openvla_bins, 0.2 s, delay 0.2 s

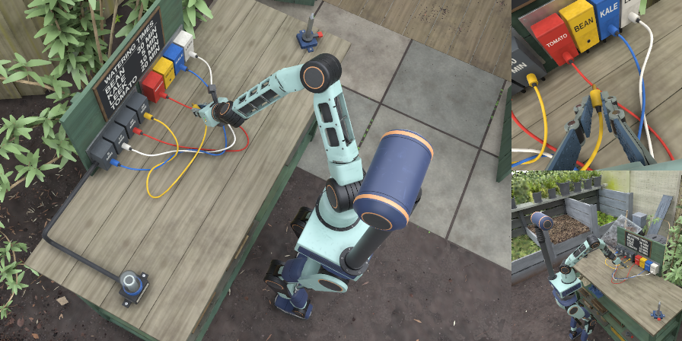R -204 -221 1928, -47 -16 87, 76 -58 31, 18. Base. Camera 1777, 6 -42 -90

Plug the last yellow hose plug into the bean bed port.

114 103 146 129 118 106 0 128 128 128
